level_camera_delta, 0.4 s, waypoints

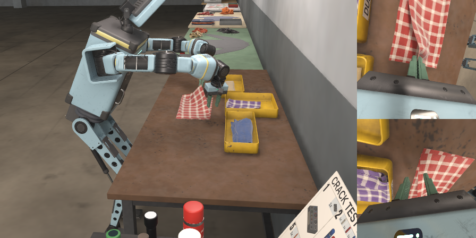R 168 639 1813, -13 96 24, -94 -5 -34, 36. L 123 615 2092, -21 90 -38, -98 -17 12, 2. Base. Camera 701, -1 37 93, 100 1 0

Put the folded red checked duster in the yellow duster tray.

R505497528494468490507 L500500500502500500498 B500500500
